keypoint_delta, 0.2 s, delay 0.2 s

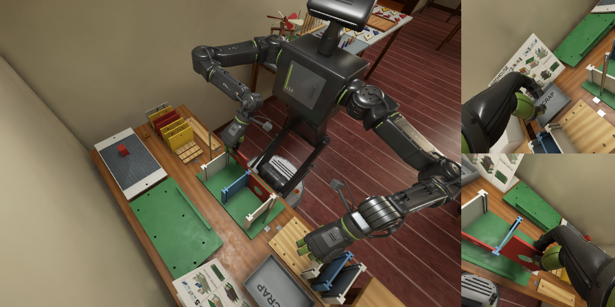R 44 699 507, 10 99 10, -76 15 -64, 1, tips 15 38 124, 24 54 125, 7 54 125, -10 42 56, -22 42 51. L 253 649 130, 0 100 1, 90 0 43, 20, tips 15 -29 125, 23 -65 125, 6 -64 125, -10 -40 66, -22 -39 60. Base. Camera 939, 3 82 57, 100 -4 0

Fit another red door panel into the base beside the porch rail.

R532513526465507471471500477t502513496i498494498m499492496r500501500l500500500 L500500499504501503495501499t500500500i500500500m500499500r500500500l500500500 B500500500
